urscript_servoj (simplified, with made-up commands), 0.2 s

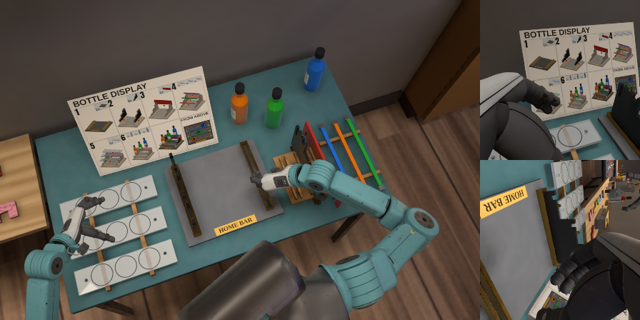R joints 21 57 -28 123 63 -48 -64, 461 -218 167, 64 -3 -77, 0 100 -5, 32, tips 15 24 125, 21 70 125, 4 71 125. L joints 15 55 -3 116 75 -60 36, 474 264 241, 0 -64 -77, -100 1 0, 96, tips 15 12 123, 21 -106 124, 4 -106 125. Torso joints 313. Base. Camera 32 51 1493, 35 -15 -93, -37 -93 1
right: servoj([0.3597, 1.0021, -0.4932, 2.1496, 1.1027, -0.8405, -1.1140])
right: rq_move(170)
right: set_thumb([0.015, 0.024, 0.125])
right: set_index([0.021, 0.070, 0.125])
right: set_middle([0.004, 0.071, 0.125])
left: servoj([0.2551, 0.9521, -0.0481, 2.0194, 1.3132, -1.0387, 0.6216])
left: rq_move(0)
left: set_thumb([0.015, 0.012, 0.123])
left: set_index([0.021, -0.106, 0.124])
left: set_middle([0.004, -0.106, 0.125])
set_torso([0.313])
set_base([0.000, 0.000, 0.0000])

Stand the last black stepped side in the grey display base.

right: servoj([0.2298, 1.1667, -0.4092, 2.1219, 1.2937, -0.6896, -1.2546])
right: rq_move(172)
left: servoj([0.2563, 0.9520, -0.0499, 2.0190, 1.3114, -1.0396, 0.6223])
